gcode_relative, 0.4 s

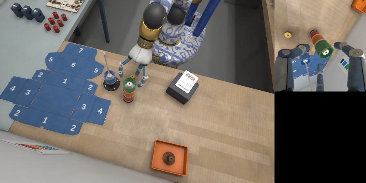R 519 -23 167, 47 -3 -88, 88 -4 47, 79, tips 0 -41 146, 44 25 147, -44 25 147. Base. Camera 797 107 718, -37 -14 -92, -46 88 5

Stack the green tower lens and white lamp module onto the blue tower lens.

G91 G1 X8.8 Y-0.1 Z-16.2 A0.0 B0.0 C0.0 S68.5
M100 (thumb) 0.0 6.1 0.1
M100 (index) -4.3 -2.2 0.0
M100 (middle) 4.3 -2.1 0.0
